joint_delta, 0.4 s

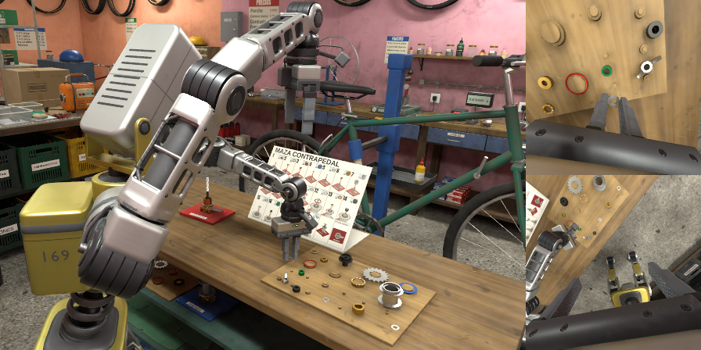R joints 150 -12 -132 39 -15 111 -138, 403 26 497, 0 0 -100, 0 -100 0, 110. L joints 90 48 -104 93 -91 76 -36, 477 249 56, 1 0 -100, -99 -16 0, 19. Torso joints 406. Base. Camera 121 -815 661, 23 92 -31, 97 -23 3

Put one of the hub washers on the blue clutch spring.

R500499500500500500500500 L587561546540556613472481 B500500500
